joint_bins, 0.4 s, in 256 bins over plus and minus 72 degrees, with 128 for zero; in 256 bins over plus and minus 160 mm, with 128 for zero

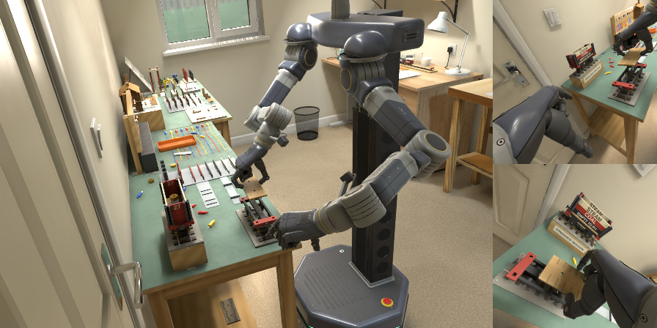R joints -20 49 -58 82 5 -100 73, 434 144 130, 0 -1 -100, 100 -1 0, 33, tips 16 14 111, 16 79 111, 6 45 63, -10 43 56, -22 42 51. L joints 87 62 -72 60 111 -82 -62, 435 472 142, 4 -39 -92, -84 49 -25, 72, tips 15 12 123, 15 -106 123, 6 -43 75, -10 -40 66, -21 -39 60. Torso joints 615. Base. Camera 704 1171 719, -22 -87 -43, -95 30 -11

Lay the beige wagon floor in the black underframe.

119 128 129 114 127 137 133 46 128 128 128 128 128 128 128 128 128 128 128 128 128 128 128 128 128 128 128 128 128 128 192 128 128 128 128 128 128 128 128 128 128 128 128 128 128 128 128 128 128 128
